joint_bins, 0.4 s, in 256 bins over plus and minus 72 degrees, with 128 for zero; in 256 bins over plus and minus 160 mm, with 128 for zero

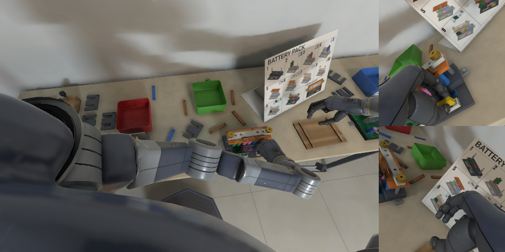R joints 40 72 -82 25 120 -82 -89, 589 -324 992, -9 15 -98, 38 92 11, 32, tips 15 23 124, 24 70 125, 6 70 125, -10 40 66, -22 40 59. L joints -53 50 -45 32 -12 -92 113, 423 -181 890, 17 11 -98, -84 -51 -20, 3, tips 14 -37 124, 23 -54 125, 6 -55 125, -10 -43 57, -22 -42 51. Torso joints 718. Base. Head 22 62. Camera 93 21 1560, 43 18 -88, 37 -93 0

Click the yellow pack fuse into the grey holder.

127 128 128 126 128 128 127 85 128 128 128 128 128 128 128 128 128 128 128 128 128 128 128 125 129 127 120 127 131 131 0 129 123 124 127 131 127 128 131 127 128 128 127 129 128 127 128 128 128 128 128 128
